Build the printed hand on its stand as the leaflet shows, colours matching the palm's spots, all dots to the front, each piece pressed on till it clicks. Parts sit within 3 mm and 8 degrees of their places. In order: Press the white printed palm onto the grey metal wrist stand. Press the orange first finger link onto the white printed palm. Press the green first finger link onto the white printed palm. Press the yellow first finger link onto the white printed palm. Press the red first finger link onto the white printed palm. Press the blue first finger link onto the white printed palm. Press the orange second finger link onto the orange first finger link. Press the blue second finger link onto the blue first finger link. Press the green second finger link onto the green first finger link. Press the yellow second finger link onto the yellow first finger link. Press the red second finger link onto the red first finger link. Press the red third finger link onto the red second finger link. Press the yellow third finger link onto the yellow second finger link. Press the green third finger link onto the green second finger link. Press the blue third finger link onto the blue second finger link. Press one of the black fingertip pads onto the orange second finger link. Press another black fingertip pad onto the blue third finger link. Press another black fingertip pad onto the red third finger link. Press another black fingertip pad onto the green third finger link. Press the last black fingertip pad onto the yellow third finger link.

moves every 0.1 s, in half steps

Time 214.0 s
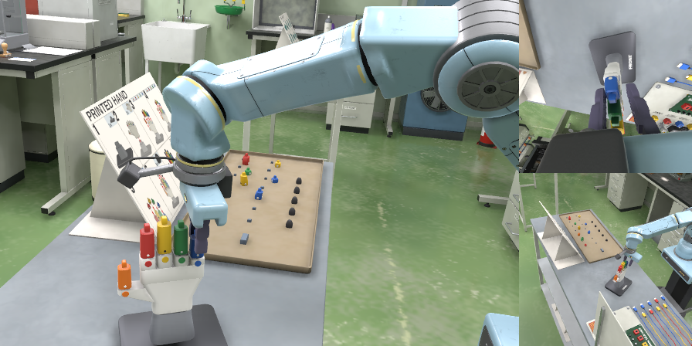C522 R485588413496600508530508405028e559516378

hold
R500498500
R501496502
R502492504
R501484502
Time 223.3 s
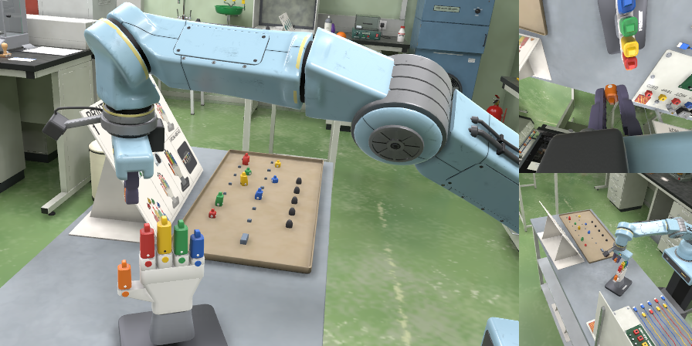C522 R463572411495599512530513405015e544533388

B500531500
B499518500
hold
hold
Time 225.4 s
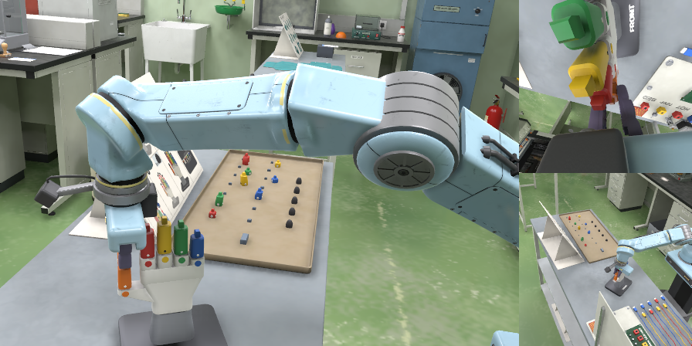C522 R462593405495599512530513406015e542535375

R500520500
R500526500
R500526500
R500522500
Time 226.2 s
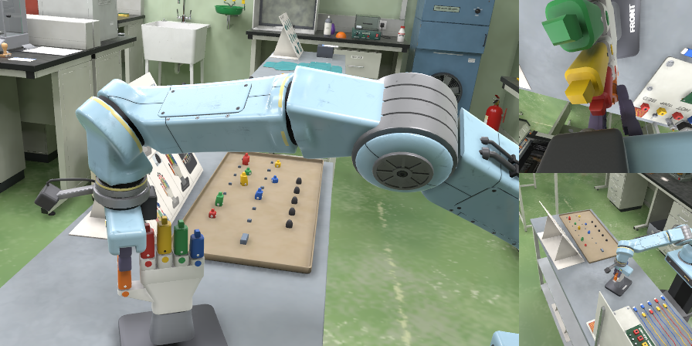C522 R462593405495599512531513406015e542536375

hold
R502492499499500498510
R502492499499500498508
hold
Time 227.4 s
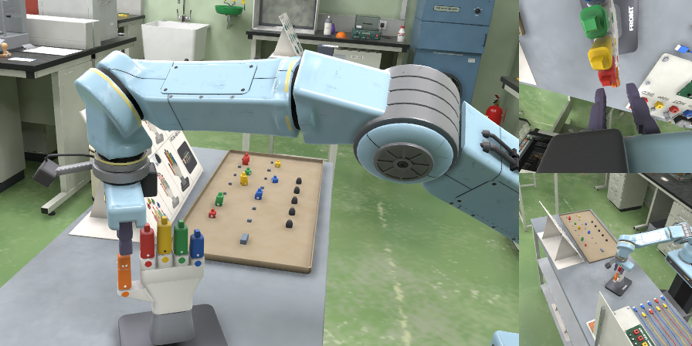C522 R462583406496599512531513406027e542533377

R524434566500494500500
R533468592499486498500
R539502605497478499500
R540524607497474499500
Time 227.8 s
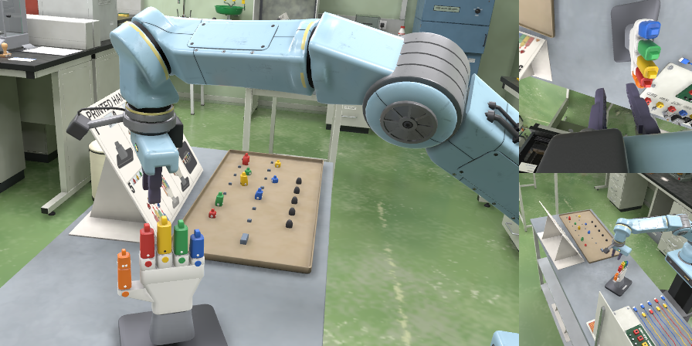C522 R469575424495599511541512409027e547526387

R539536605500474500500
R538544603500472500500
R540546603499470498500
R537548602499470498500
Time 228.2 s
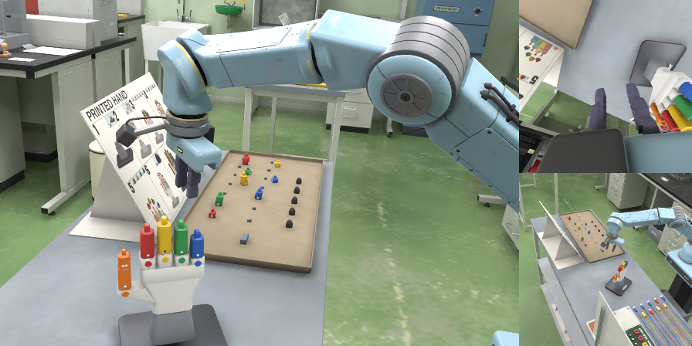C522 R478584447493599509559511420027e549524399

R537552600498472501500
R538552599498472501500
R538552599500470500500
R537554600500470500500
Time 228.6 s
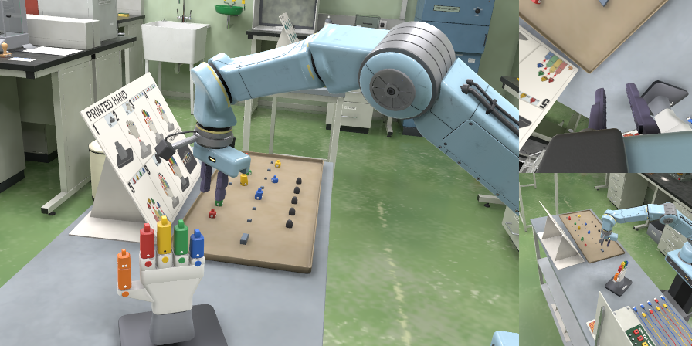C522 R486595469491599507576511436027e551527414

R536552598500470500500
R537552600501470502500
R539552601501470502500
R539548601499470503500
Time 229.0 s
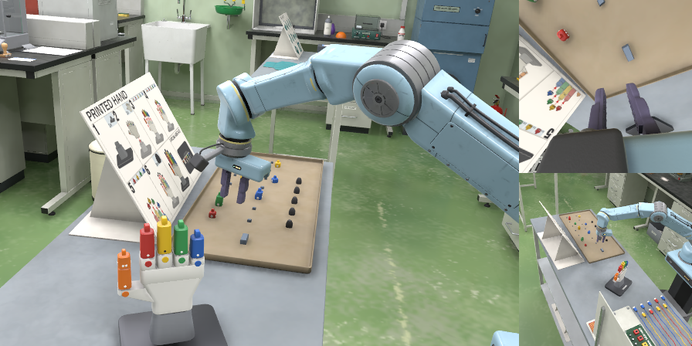C522 R494607491490599505589512455027e553535432

R537546602501470502500
R537542602501472502500
R536534598501472502500
R532524584501476502500
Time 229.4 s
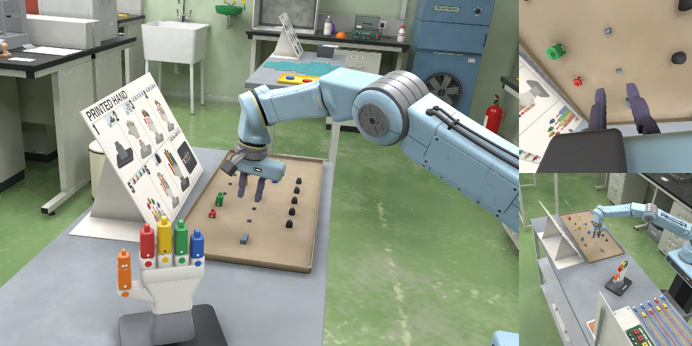C522 R503616514488599503596512477027e559549450

R522512556501484502500
R511504530501492502500
R505500511
hold
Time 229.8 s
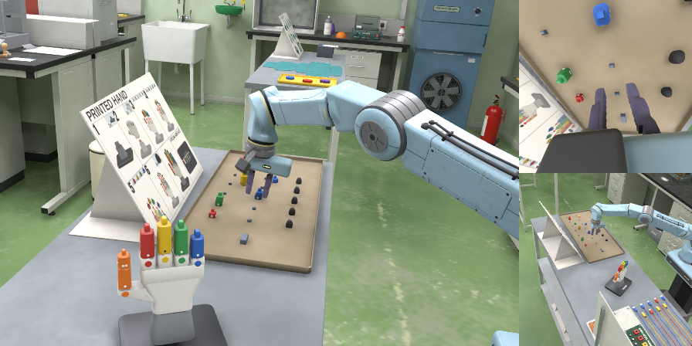C522 R506618522487599502598513485027e562556457

hold
B501498500
B501490500
B500476500
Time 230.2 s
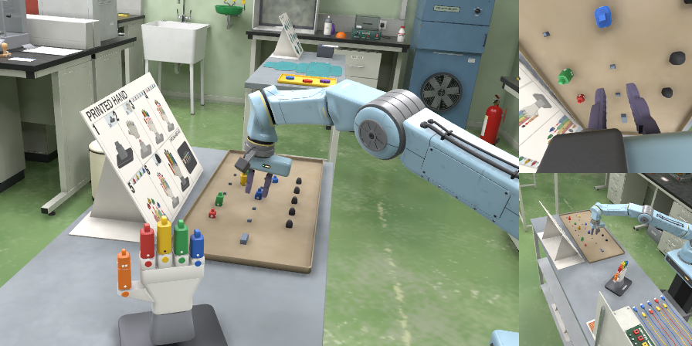C522 R506617523487599502598513484027e562556459

B500463500
B501458499
B501462499
B500475500
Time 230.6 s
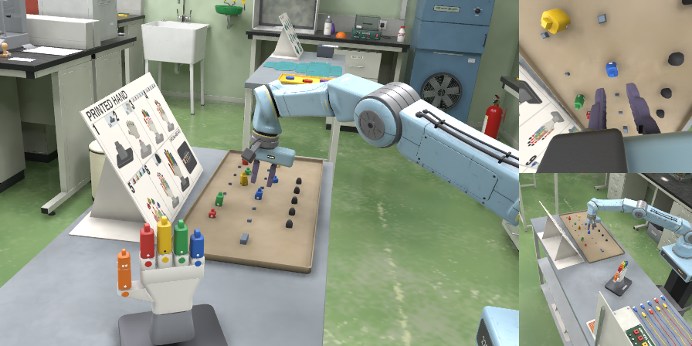C522 R509618541487599502598513484027e565556475

R499498498
hold
hold
hold
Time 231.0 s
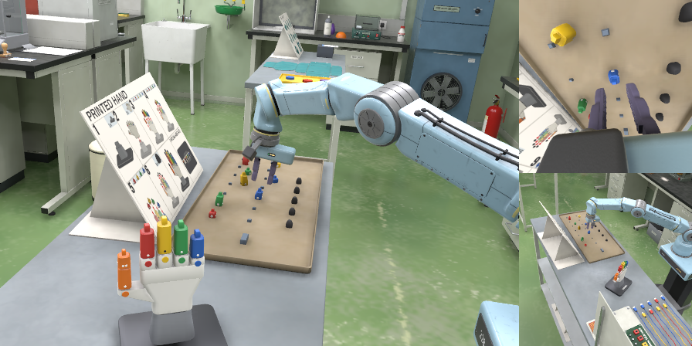C522 R509617542487599502598513484027e565556477

hold
hold
R497522499
R495544498
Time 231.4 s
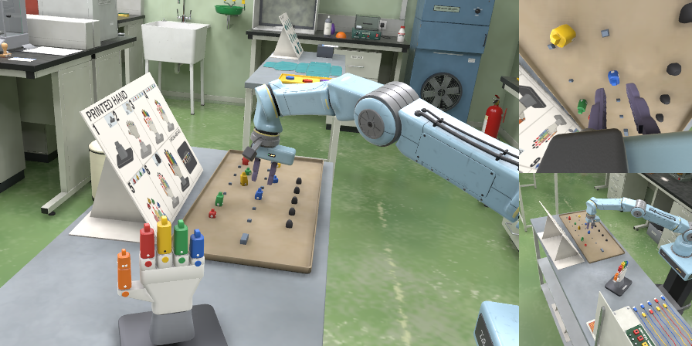C522 R509619542487599502598514484027e565557477

R495548498
R497536499500502500500
R502522499
R502508499
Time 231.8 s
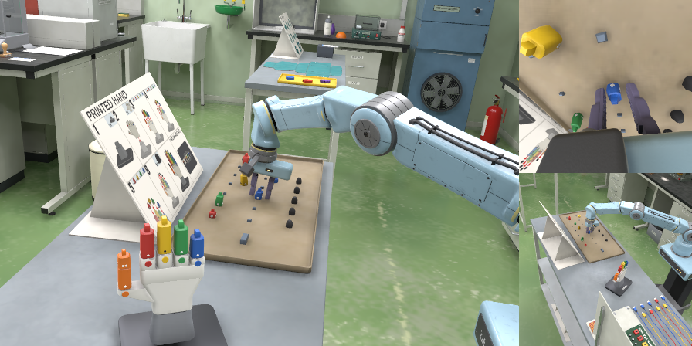C522 R508628542487599502598513483027e564561478

R504500498
R502500499500500500472
hold
hold
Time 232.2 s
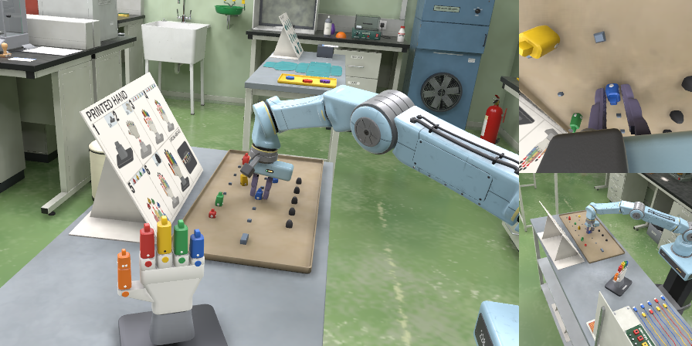C522 R509628542487599502598513483017e564561478

hold
hold
hold
hold
R500492500
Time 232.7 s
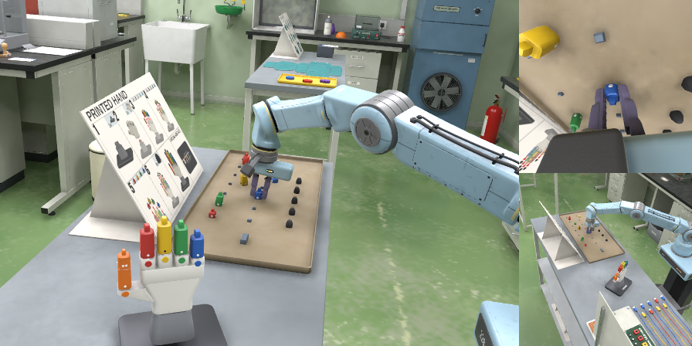C522 R509628542487599502598513483017e564561478

R500480496
R494468466500504500500
R488462431499508498500
R482454408499514498500
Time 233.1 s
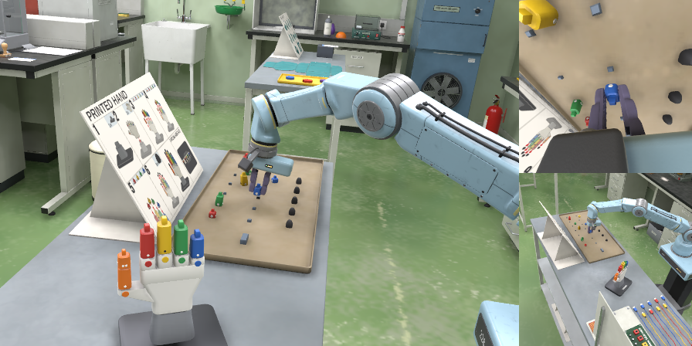C522 R508621534487599502597513480017e562550472

R482452399499520498500
R481448395499524498500
R482448397499526498500
R482448397499526498500
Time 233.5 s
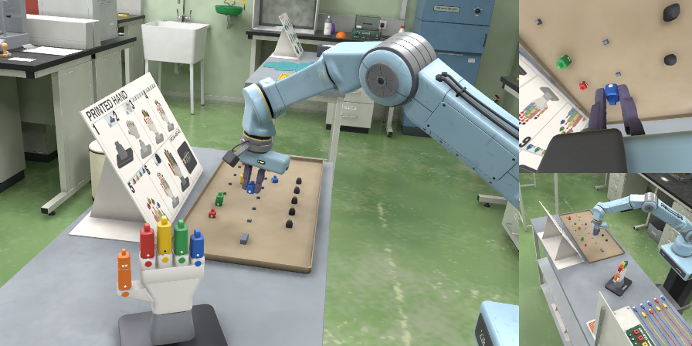C522 R503611512488599504592513463017e560531453

R482448397499526498500
R481448395499526498500
R482448397499528498500
R480448398501528497500
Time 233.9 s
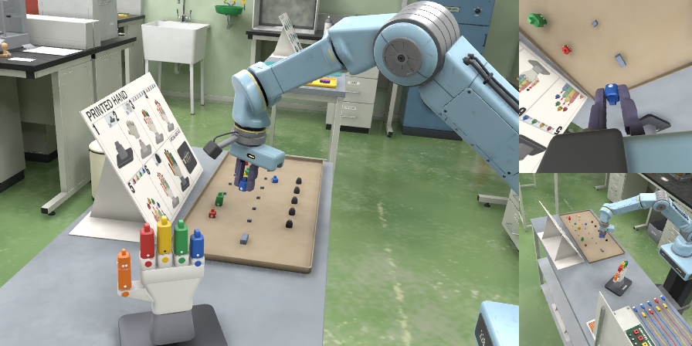C522 R499599489490599506583512445017e559519434

R479450396501526497500
R481452395500526500500
R481452395500528500500
R482454397500528500500
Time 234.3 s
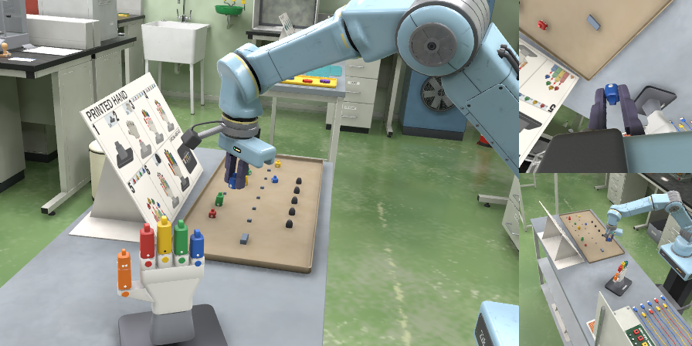C522 R495588466491599508569512429017e561512416

R481456395502526499500
R482458392502526499500
R480460393501528502500
R479464391501528502500
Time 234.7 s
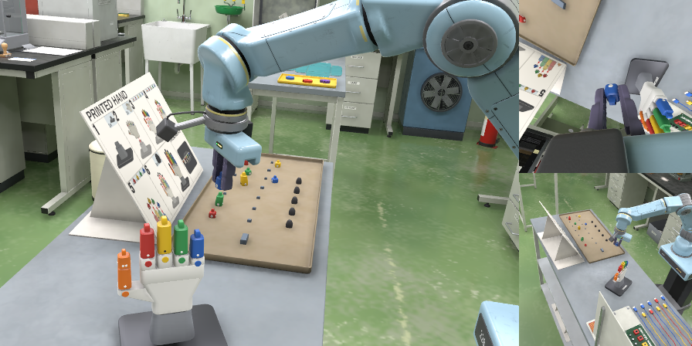C522 R491579442493599510553512416017e564509400

R479468391500526500500
R480474393502526499500
R483480401503524501500
R487488425501518502500
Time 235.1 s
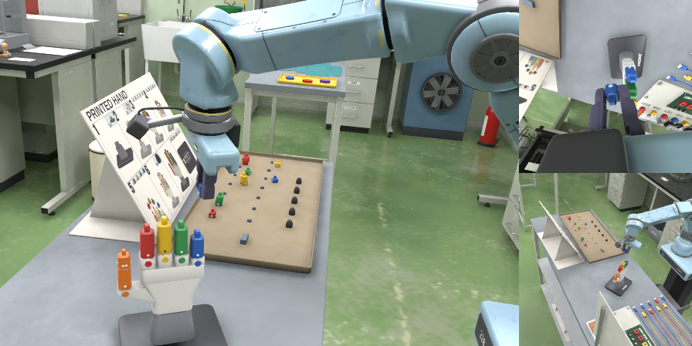C522 R487573419495599512535513407017e565511387

R492496456500510500500
R497502482500506500500
hold
R500500500
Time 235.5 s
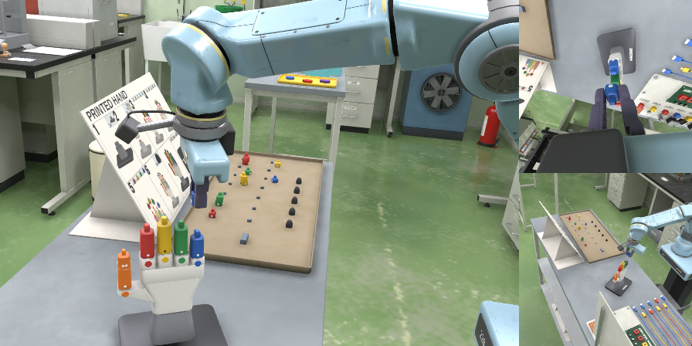C522 R486572412495599513530513405017e565512383

hold
R500502500
R500520500
R500540500498500501500
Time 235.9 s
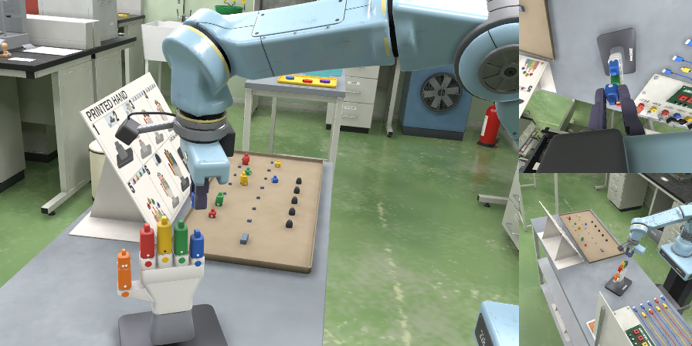C522 R486574413495599513530513406017e565512383

R500542500
R500532500
R500520500
R500512500
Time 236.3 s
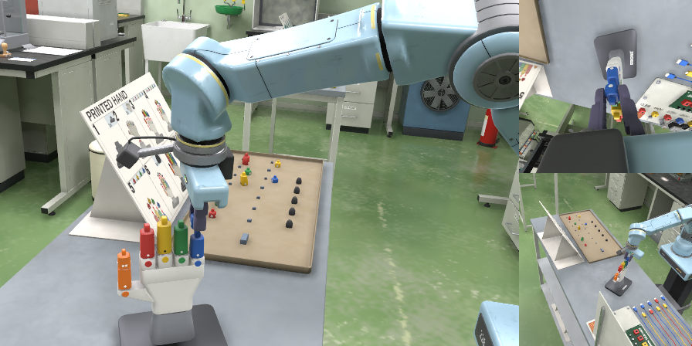C522 R485581413495599512530513405017e564514382

R500508500
R500510500
R500516500
R500522500
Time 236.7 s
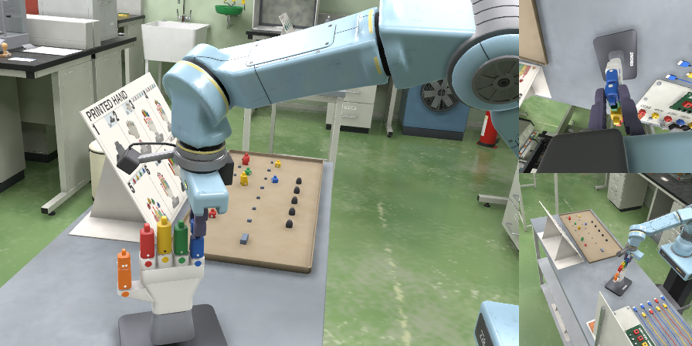C522 R485584413495599512530513405017e563515382

R498522501
R499522503
R499524503
R499522503
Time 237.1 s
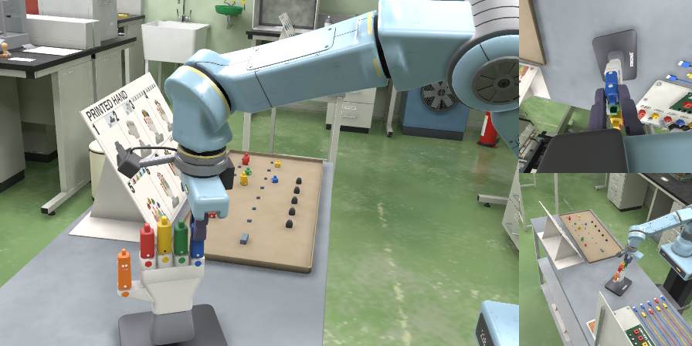C522 R486585412494599511530512405017e563515382

R498508501
R498494501
R498492501
hold
hold
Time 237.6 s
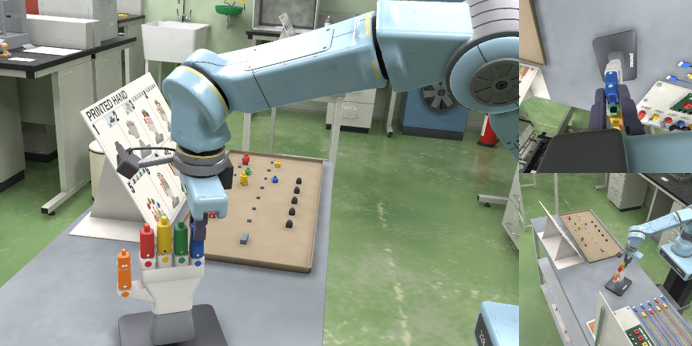C522 R485585412495599511530512405017e563515382

R498492501501500502510
hold
R500492500
hold
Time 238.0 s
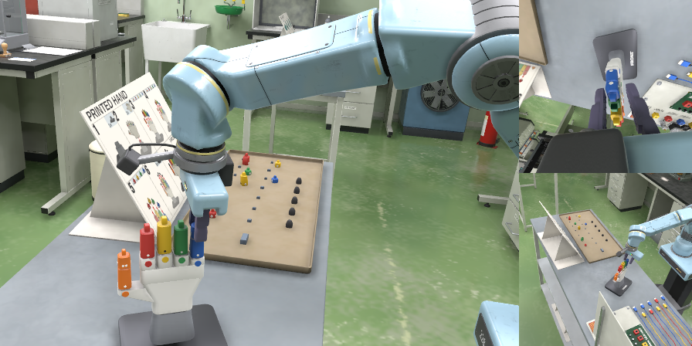C522 R485583413494599512530513405027e563514382

R501500502
R499498503
R499492503
R500482500
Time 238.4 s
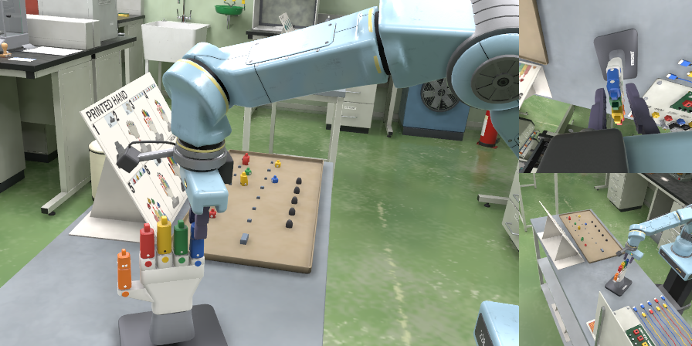C522 R485582413494599512530513405027e563514382

R502470514501492497500
R503458542501478497500
R502468571502458495500
R505494587503434492500
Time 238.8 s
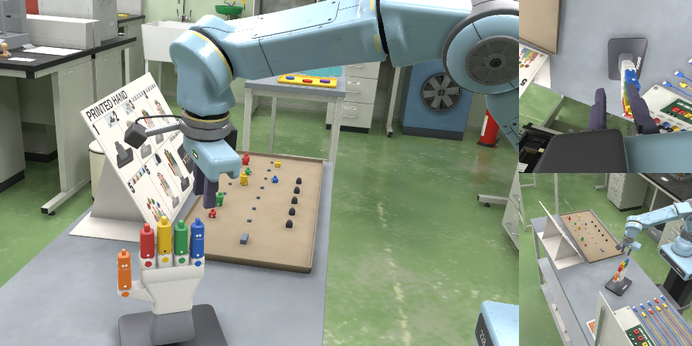C522 R486575424495599512552513416027e564512389

R503514592504418489500
R504524590504414489500
R503528584504412489500
R504532581504414489500
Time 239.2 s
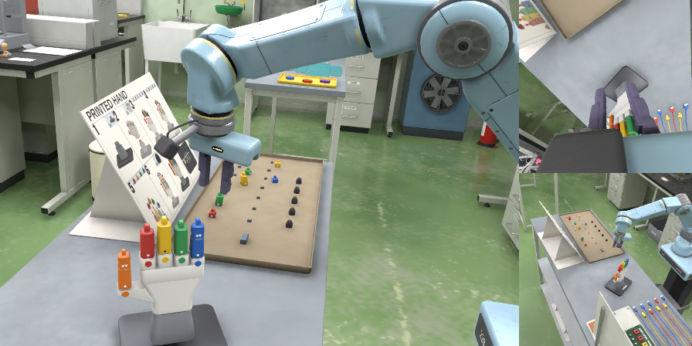C522 R487581443494599512594510466027e562511404

R504534579504414489500
R505536576504412489500
R504536575505414491500
R504536575505414491500
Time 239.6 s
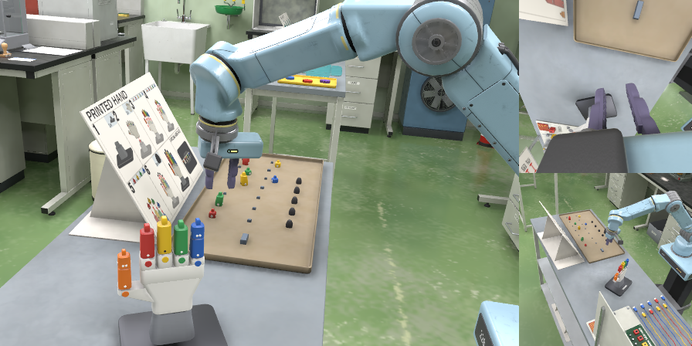C522 R488589460494599512595502532027e561513419

R504536575505414491500
R503538573505414491500
R505538572506414489500
R504538575507412491500
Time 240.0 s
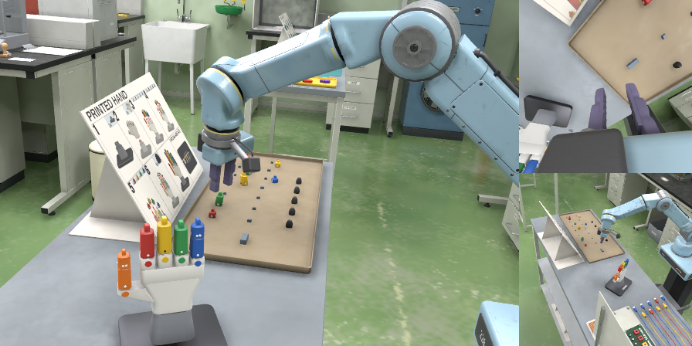C522 R489597477494599513555493584027e560519433

R503538573505414491500
R505536572507416491500
R503536573507414491500
R504536575507412491500
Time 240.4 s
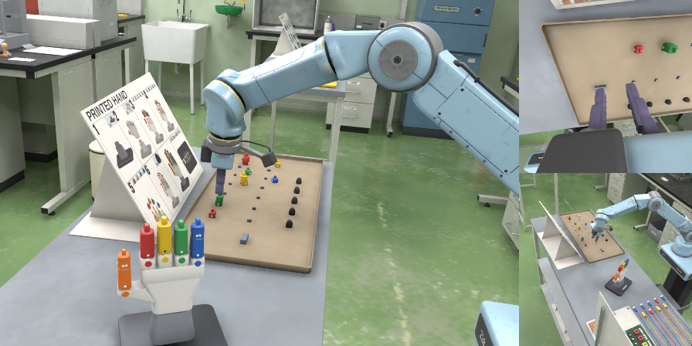C522 R489605493493599513491486599027e560526448

R505536576507412491500
R505532572507414491500
R504530575507416491500
R504528575507416491500
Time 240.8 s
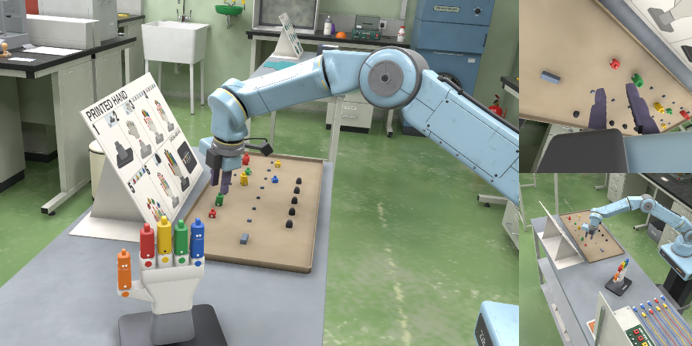C522 R490612510493599513432485571027e561537461

R503526573507420491500
R504518570505424491500
R505514561506432493500
R503508547505448496500
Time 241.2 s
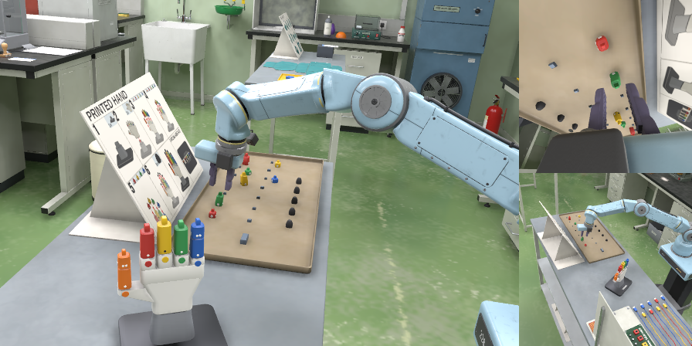C522 R491616524492599514404489525027e561551471

R501502528503468497500
R499502513501486497500
R500502504
hold
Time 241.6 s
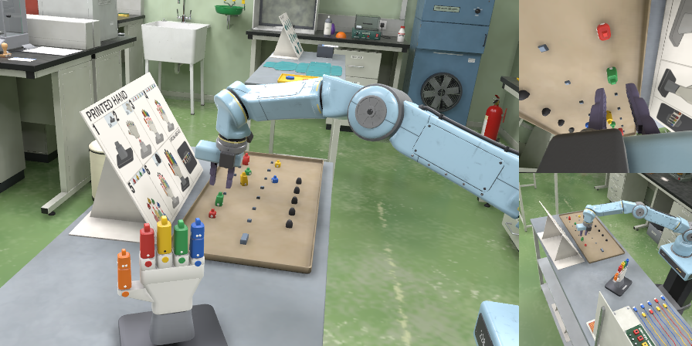C522 R491616527492599513402490515027e561556473

hold
hold
R497526503500502500500
R496552506500504500500
R494560507
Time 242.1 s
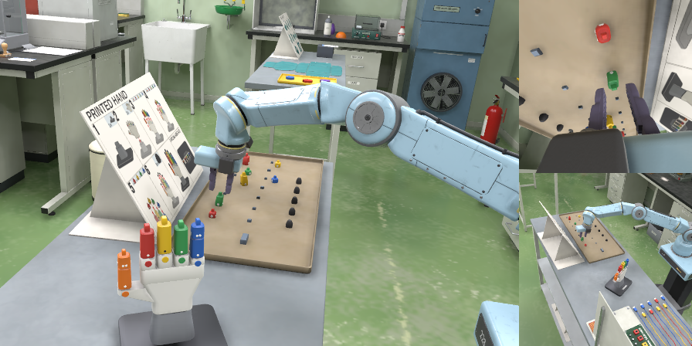C522 R491622527492599513402490516027e560560473

R496546506
R495526504
R494510502
hold
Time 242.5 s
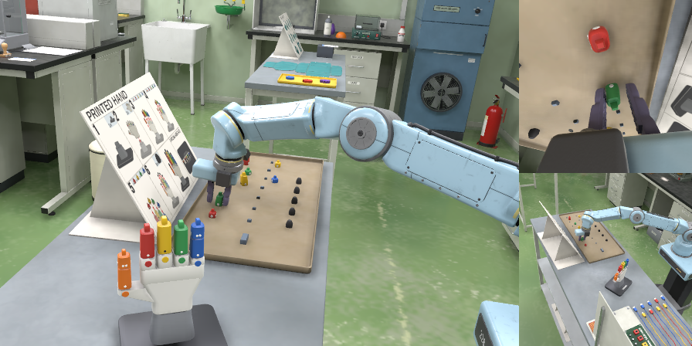C522 R490628528492599513402490517027e558566473

R498500501500500500473
hold
hold
hold
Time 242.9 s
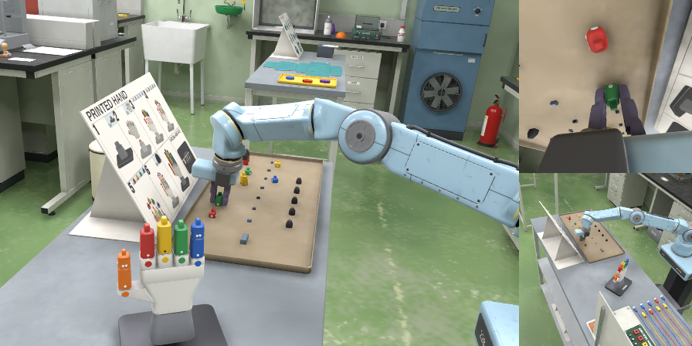C522 R490628529492599514402490517017e558567473

hold
hold
hold
R500490500
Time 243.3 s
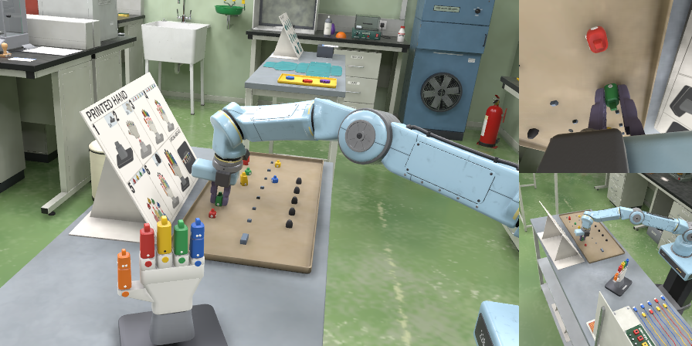C522 R490628529492599513402490517017e558567473

R499480494
R496470467500504500500
R495464437500510500500e512416482
R494454415500516500500
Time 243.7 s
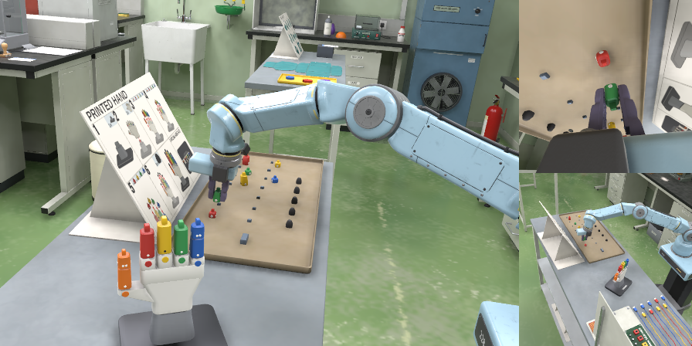C522 R489621519493599514403490522017e559556471

R494448405497520499500
R492444397497524499500
R493442392497528499500
R493444394497528499500
